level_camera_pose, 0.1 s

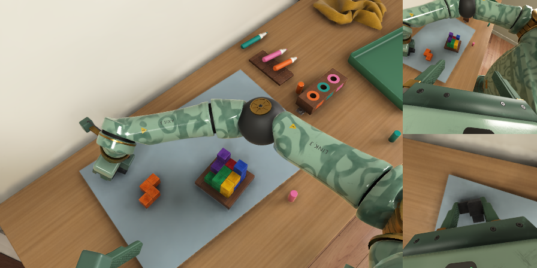R -245 816 398, -32 94 12, 38 1 93, 48. L -56 502 81, 51 67 54, 79 -11 -60, 110. Base. Camera 848, -1 86 52, 100 2 0
R439704350468594512538501593048 L486625270551567554579489440110 B500500500

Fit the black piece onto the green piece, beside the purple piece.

R439700350468594512538501593045
